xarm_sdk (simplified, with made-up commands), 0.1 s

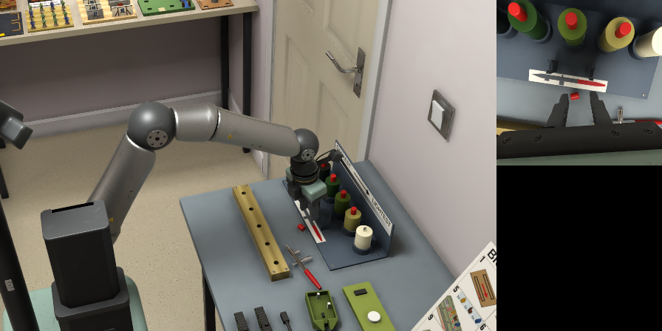R 58 -558 72, 3 -16 -99, -97 -24 1, 33. Base. Camera -1084 -27 1241, 74 -24 -63, -30 -95 1
arm.set_servo_cartesian([57.7, -557.7, 71.8, 179.7, -9.1, -76.1])
arm.set_gripper_position(255)
base.move(0.0, 0.0, 0.0)

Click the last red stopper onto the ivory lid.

arm.set_servo_cartesian([61.4, -542.0, 57.0, 180.1, -2.0, -70.1])
base.move(-0.2, 0.0, 0.0)
